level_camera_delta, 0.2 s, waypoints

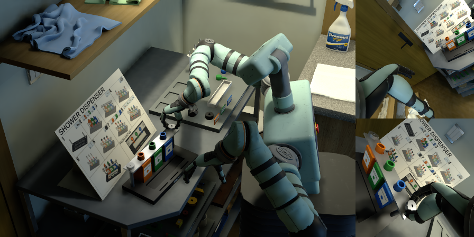R -47 1205 1505, 0 100 0, -97 0 23, 22, tips 14 23 104, 20 57 105, 6 58 105. L 56 1015 1029, 0 100 0, 99 0 -15, 81, tips 13 10 103, 18 -89 104, 3 -90 105. Base. Camera 1329, -1 61 79, 100 2 0

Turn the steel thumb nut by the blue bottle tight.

R500500501500511500502t500499500i500502500m500503500 L500500501500500500500 B500500500
